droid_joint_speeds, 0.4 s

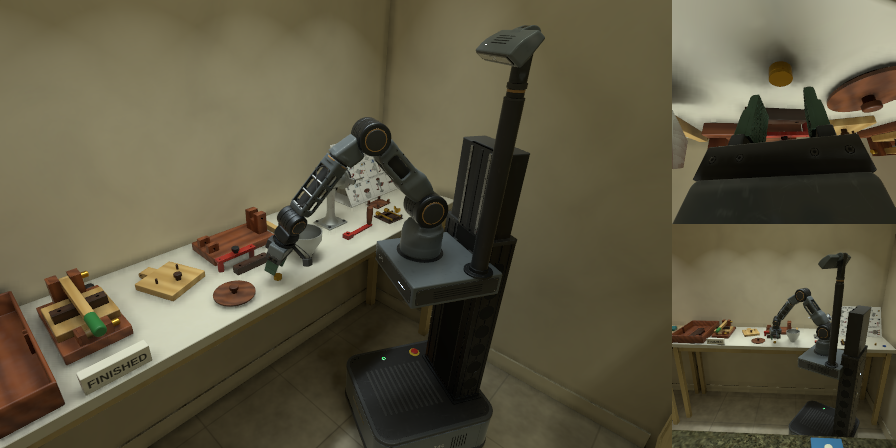R joints 1 34 109 -32 23 -117, 554 -50 50, 30 -22 -93, 59 81 0, 46. Torso joints 512. Base. Camera 674 1051 745, -25 -86 -44, -96 28 2

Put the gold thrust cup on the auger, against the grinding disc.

[0.00, 0.14, -0.01, -0.20, -0.11, 0.21, 0.51, 0.000, 0.000, 0.000, 0.000]
